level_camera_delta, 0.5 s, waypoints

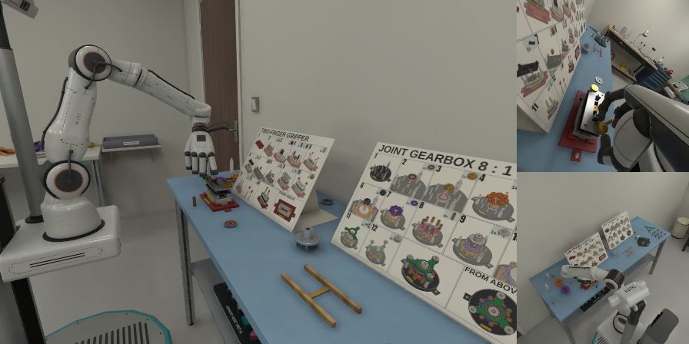R -202 316 1030, -2 100 -4, 19 -4 -98, 10, tips 13 43 155, 38 85 157, 9 63 99, -14 59 88, -30 57 79. Base. Camera 387, 0 26 96, 100 1 0

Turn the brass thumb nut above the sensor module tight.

R500500500500500500490t505511498i497488497m500500500l500500500 B500500500
